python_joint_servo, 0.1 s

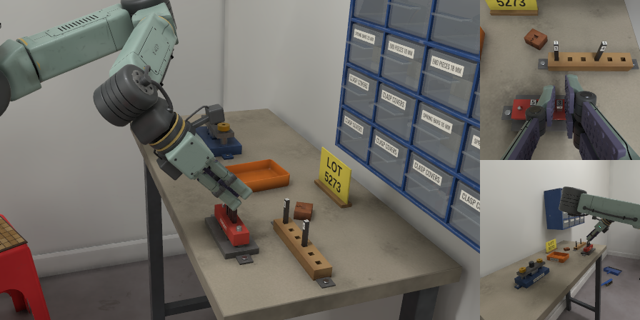R joints -3 106 89 135 118 97 -113, 524 -366 99, 65 -23 -73, -33 -94 0, 13. Torso joints 618. Base. Camera 22 -990 508, 58 71 -40, 78 -62 3
arm.servo_j([-0.045, 1.853, 1.555, 2.351, 2.056, 1.685, -1.974])
arm.gripper.move(0.013)
torso.move(0.618)
base.move(0.000, 0.000, 0.000)

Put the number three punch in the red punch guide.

arm.servo_j([-0.046, 1.860, 1.545, 2.353, 2.052, 1.690, -1.974])
arm.gripper.move(0.021)
